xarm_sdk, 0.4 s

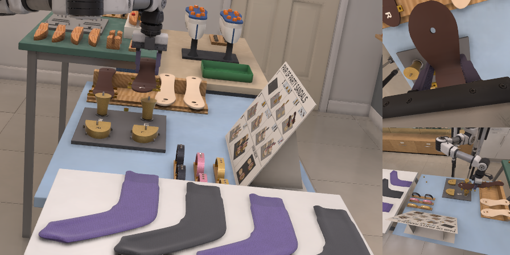R 690 93 160, 0 1 -100, 100 0 0, 51. Base. Camera 703 -1860 687, 7 94 -34, 99 -3 12
arm.set_servo_cartesian([690.2, 93.5, 160.3, 179.9, -0.5, 90.2])
arm.set_gripper_position(391)
base.move(0.0, 0.0, 0.0)

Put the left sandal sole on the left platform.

arm.set_servo_cartesian([704.9, -7.2, 146.0, 179.9, -0.2, 90.2])
arm.set_gripper_position(291)
